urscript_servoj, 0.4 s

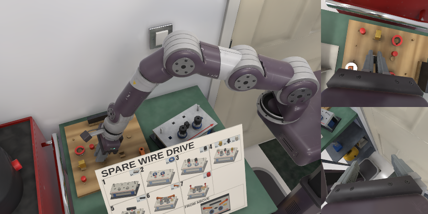R joints 52 0 46 123 57 47 22, 271 -233 189, 32 59 -74, 82 -56 -9, 94. L joints 71 72 -12 90 -57 10 -106, 211 738 55, -1 45 -89, 100 1 0, 13. Torso joints 826. Base. Camera -293 706 884, 59 -23 -77, -36 -93 0
servoj([0.9067, -0.0006, 0.8058, 2.1412, 0.9898, 0.8283, 0.3786]) # right
rq_move(0) # right
servoj([1.2422, 1.2491, -0.2148, 1.5674, -0.9992, 0.1829, -1.8450]) # left
rq_move(220) # left
set_torso([0.826])
set_base([0.000, 0.000, 0.0000])

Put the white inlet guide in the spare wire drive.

servoj([0.9071, 0.0008, 0.8054, 2.1398, 0.9889, 0.8288, 0.3791]) # right
servoj([1.2170, 1.0588, -0.1898, 1.7592, -1.1561, 0.1988, -1.6269]) # left
rq_move(255) # left
set_base([0.000, 0.000, -0.0004])
